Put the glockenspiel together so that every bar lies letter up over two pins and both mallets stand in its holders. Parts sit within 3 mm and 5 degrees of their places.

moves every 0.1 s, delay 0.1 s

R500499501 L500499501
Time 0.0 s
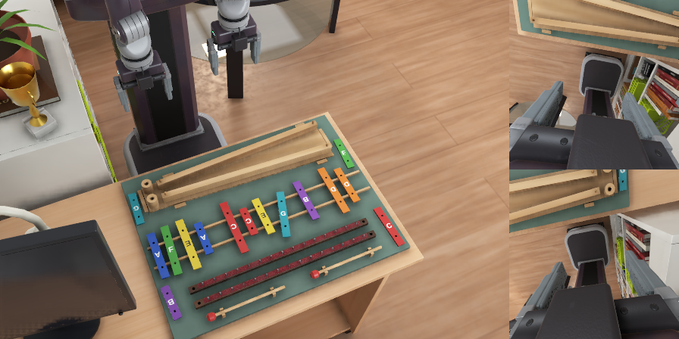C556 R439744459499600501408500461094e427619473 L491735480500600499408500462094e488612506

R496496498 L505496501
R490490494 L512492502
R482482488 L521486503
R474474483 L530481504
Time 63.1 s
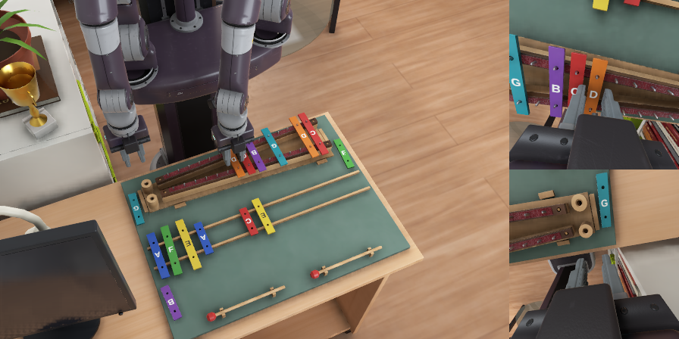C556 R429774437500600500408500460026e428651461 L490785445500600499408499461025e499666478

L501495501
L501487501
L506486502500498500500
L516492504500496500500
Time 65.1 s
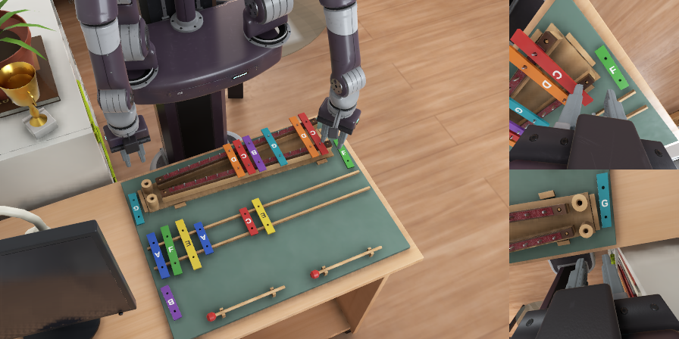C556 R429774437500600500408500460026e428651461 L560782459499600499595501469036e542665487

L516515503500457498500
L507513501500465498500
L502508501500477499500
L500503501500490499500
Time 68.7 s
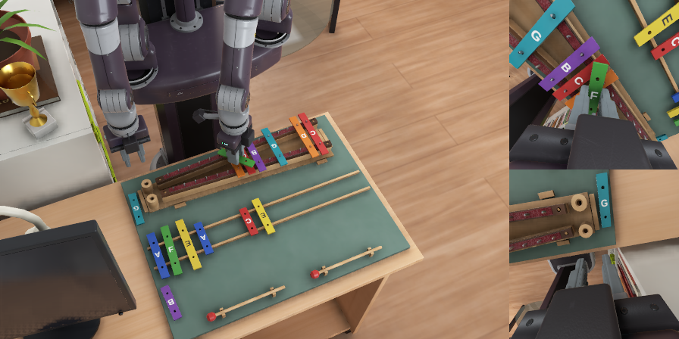C556 R429774437500600500408500460026e428651461 L487780442501600500442500419019e497665479

L474504495500539501500
L484505497500529501500
L493503499499517501500
hold
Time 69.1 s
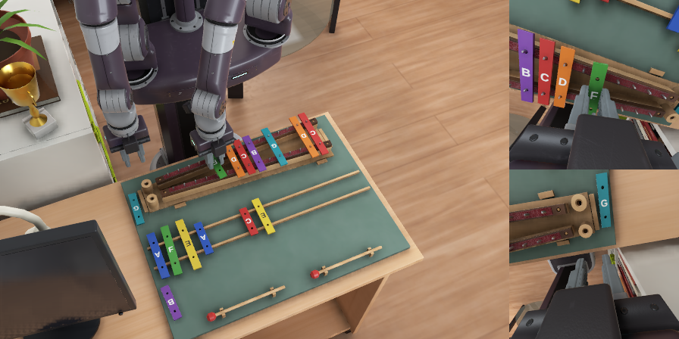C556 R429774437500600500408500460026e428651461 L477782440500600500409500458019e492668477

L500499501500501500500
hold
hold
L500501501
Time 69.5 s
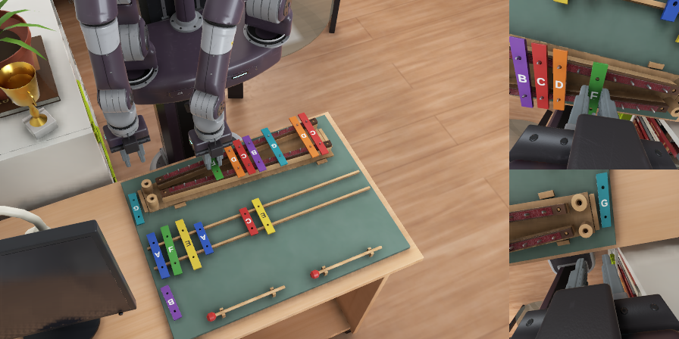C556 R429774437500600500408500460026e428651461 L477782440500600500408500460019e492668477

L500502502
L500503502500501500500
L500505502
L500506501
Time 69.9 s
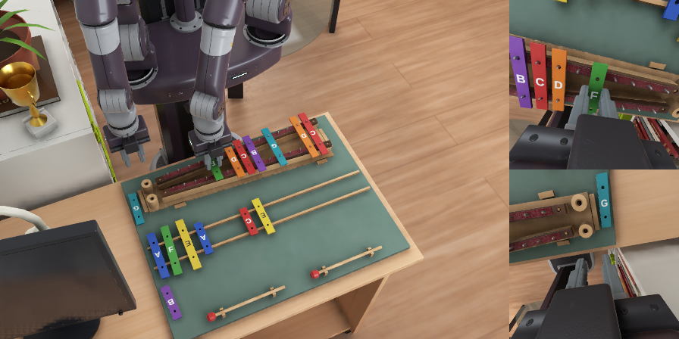C556 R429774437500600500408500460026e428651461 L477783440500600500408500461019e492669476

L500506501
L500505501
L500504501
hold
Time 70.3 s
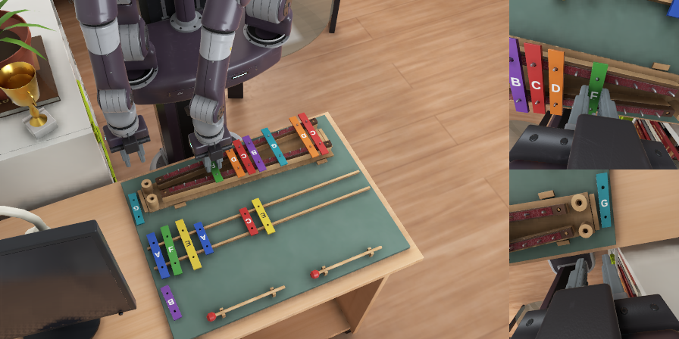C556 R429774437500600500408500460026e428651461 L477786440500600500408500461019e491670475

hold
R507501492500500500510 L501500500500500501510
R515502482 L501498500500500501506
R524504469 L501489501
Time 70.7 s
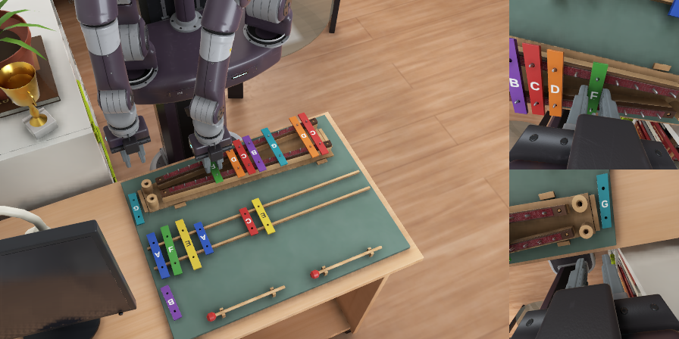C556 R432775433500600501408500460036e429652458 L477786440499600500408499461025e491670475

R531505459 L503478503
R536506453 L514473510
R538507451 L527474519
R540507450 L540482529
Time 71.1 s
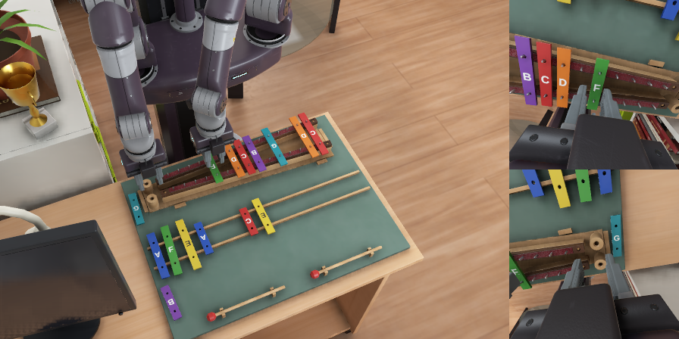C556 R444778417499600501408500460036e438659445 L481777442499600499408499461025e497662482

R539507450 L549492535
R535511454 L553498537
R530515460500500499500 L553500537
R520516473 L552500537501499499500
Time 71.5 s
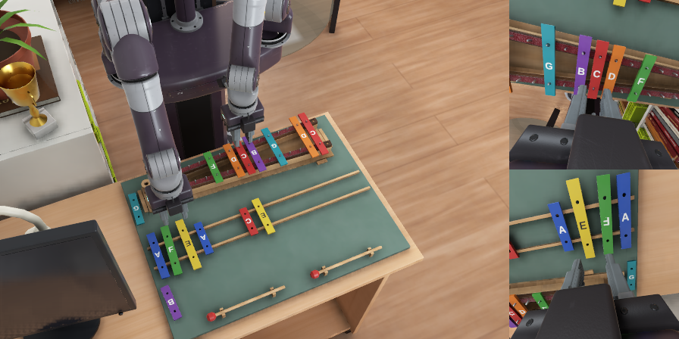C556 R460783396499600502408500460036e446671433 L502774456498600499408498461025e509656492

R511515486 L552500537
R504509495 L552499539
L552499538
L552500537
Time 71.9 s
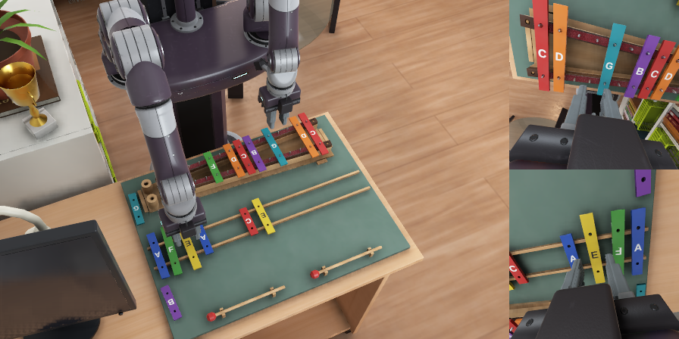C556 R464788390500600502408501460036e448676430 L524774472498600499408498460025e520653501

L552500537
L548500534
L542500530
L530500522
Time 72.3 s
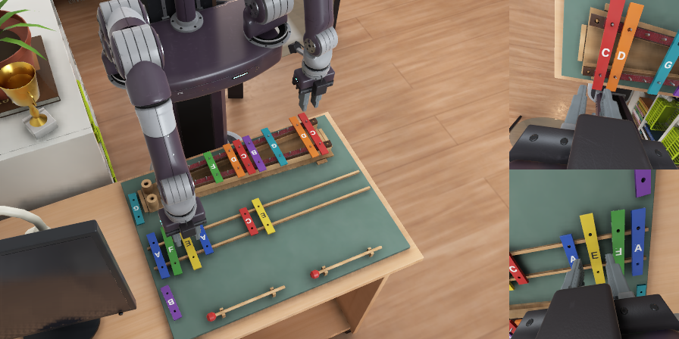C556 R464788390500600502408501460036e448676430 L547774487498600499408498460025e530653508

L520500515501499498500
L510499509
hold
hold
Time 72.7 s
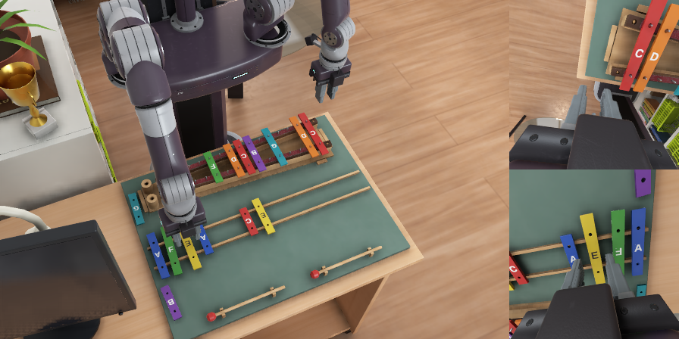C556 R464788390500600502408501460036e448676430 L553774491499600499409499459025e532653509

hold
R500508501500500500493
R500517501
R500518500
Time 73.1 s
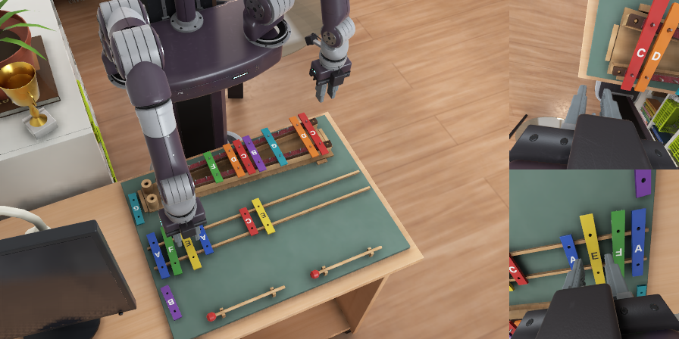C556 R464790390500600502408501460029e449678428 L553774491500600500409500459025e532653509

R499515500
R499508501
R500502501499500500471
hold
